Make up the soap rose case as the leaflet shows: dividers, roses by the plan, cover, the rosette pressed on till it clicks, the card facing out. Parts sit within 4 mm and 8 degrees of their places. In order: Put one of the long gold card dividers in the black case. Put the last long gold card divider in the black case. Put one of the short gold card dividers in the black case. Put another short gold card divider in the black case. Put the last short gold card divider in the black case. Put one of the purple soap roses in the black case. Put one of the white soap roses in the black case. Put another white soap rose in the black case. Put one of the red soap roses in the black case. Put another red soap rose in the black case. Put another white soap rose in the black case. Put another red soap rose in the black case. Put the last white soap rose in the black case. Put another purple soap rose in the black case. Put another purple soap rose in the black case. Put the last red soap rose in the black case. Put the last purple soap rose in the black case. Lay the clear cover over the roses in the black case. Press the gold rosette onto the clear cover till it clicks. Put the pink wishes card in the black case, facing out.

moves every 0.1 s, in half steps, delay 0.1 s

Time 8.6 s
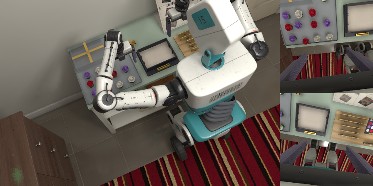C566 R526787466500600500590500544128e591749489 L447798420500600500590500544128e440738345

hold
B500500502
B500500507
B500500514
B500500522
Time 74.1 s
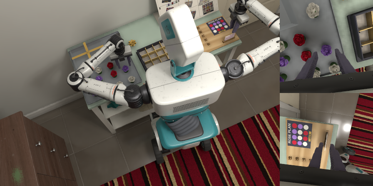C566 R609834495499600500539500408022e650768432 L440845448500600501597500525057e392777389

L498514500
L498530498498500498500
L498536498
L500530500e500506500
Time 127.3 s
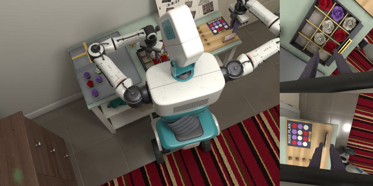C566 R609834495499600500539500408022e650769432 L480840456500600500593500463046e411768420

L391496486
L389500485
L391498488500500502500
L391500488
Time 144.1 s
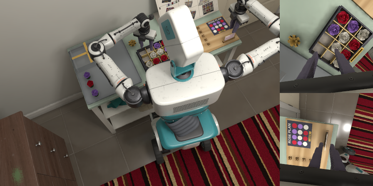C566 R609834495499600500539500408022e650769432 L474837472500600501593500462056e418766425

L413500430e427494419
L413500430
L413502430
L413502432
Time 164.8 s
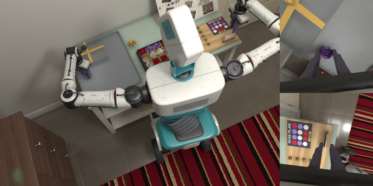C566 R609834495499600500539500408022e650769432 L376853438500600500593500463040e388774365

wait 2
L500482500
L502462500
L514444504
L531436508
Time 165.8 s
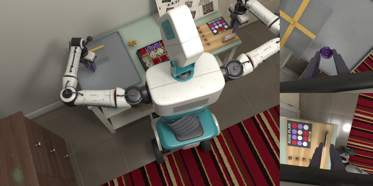C566 R609834495500600500539500408022e650769432 L392836442499600500593501463040e388772366

L604486528
L606490528
L606496528
L605498530
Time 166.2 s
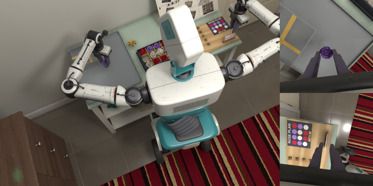C566 R609834495500600500539500408022e650769432 L417833449499600500593501463040e389768380

L606500528
L606500528e522486569
L606500528e530482574
L603500530
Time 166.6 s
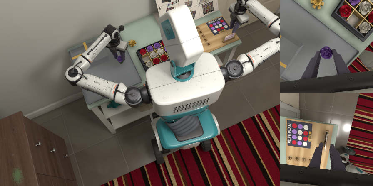C566 R609834495500600500539500408022e650769432 L437833454499600500593501463040e393767392

L603504530
L604506528
L600506525
L592508524e553494564
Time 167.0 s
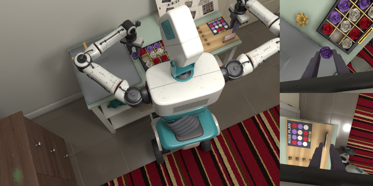C566 R609834495500600500539500408022e650769432 L463834461499600500593501463040e406765413

L566512520
L541514513
L518510504
hold
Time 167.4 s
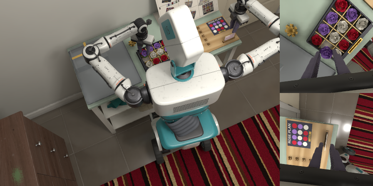C566 R609834495500600500539500408022e650769432 L473836464500600500593500463040e412765420

L500498500
hold
L500502502
L500514502
L500528502
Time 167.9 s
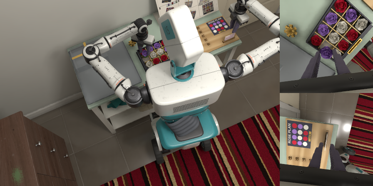C566 R609834495499600500539500408022e650769432 L473837464500600500593500463040e412765420

L500538500
L500544498
L500546500
L500542500
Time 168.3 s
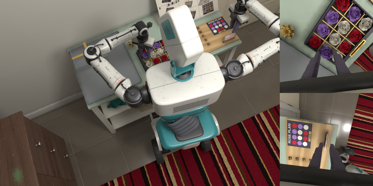C566 R609834495499600500539500408022e650769432 L473844464500600500593500463040e412769421

L500530500
L500516500
L500506500
hold
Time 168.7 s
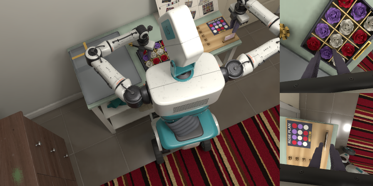C566 R609834495499600500539500408022e650769432 L473851464500600500593500463040e413772421

hold
L500502500500500500514
L500502500500500500506
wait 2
L500490500
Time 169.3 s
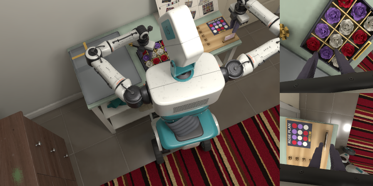C566 R609834495499600500539500408022e650769432 L473851464500600500593500463054e413772421

L500474500
L488454501e493472491
L465438504e480464478
L441438509
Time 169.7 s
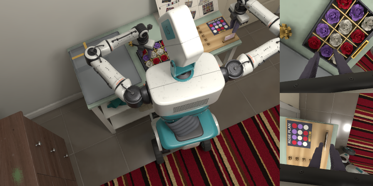C566 R609834495499600500539500408022e650769432 L471844464500600500593500463046e411767419

L416452511
L404470513
L400480515
L398486515
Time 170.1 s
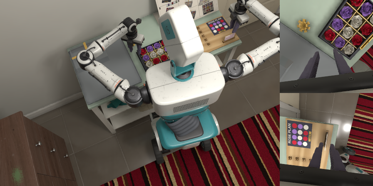C566 R609834495499600500539500408022e650769432 L456835467500600500593500463046e404766412

L396490512e476498463
L396496512e480498466
L396498514e483500470
L396500514
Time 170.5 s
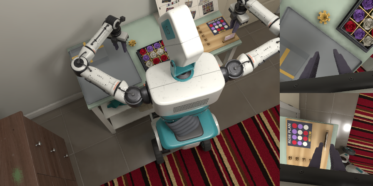C566 R609834495499600500539500408022e650769432 L430833470500600500593499463046e398766402

L396500514
L398502515
L398504515
L398504515
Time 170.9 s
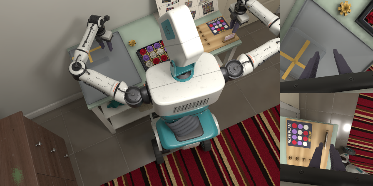C566 R609834495499600500539500408022e650769432 L408833473501600500593499463046e396768399

L398506515e505502509
L400510515e510500517
L406512514e513506524
L426518512e515510524
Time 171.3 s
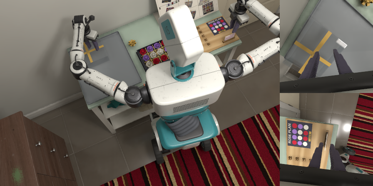C566 R609834495499600500539500408022e650769432 L388834476501600500593499463046e398768402

L453520509
L475516505
L492508503
hold
